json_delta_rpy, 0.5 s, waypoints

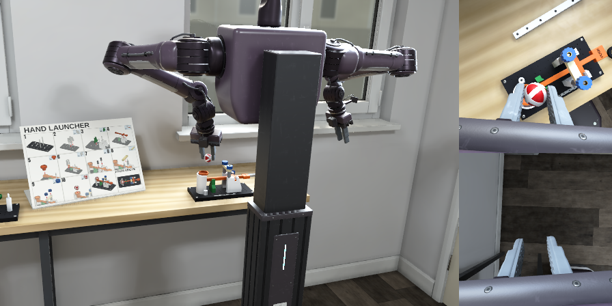R 337 -508 215, 5 -38 -93, -99 -12 0, 31. L 380 65 162, 33 -22 -92, -55 -83 0, 30. Base. Camera -1234 597 709, 89 -34 -30, -34 -94 5

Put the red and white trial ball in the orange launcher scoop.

{"right": {"position": {"x": 0.4, "y": -0.4, "z": -1.2}}, "left": {"position": {"x": -0.8, "y": 15.2, "z": -32.0}, "rotation": {"roll": 0.0, "pitch": -0.4, "yaw": 3.5}, "grip": 0.00}}
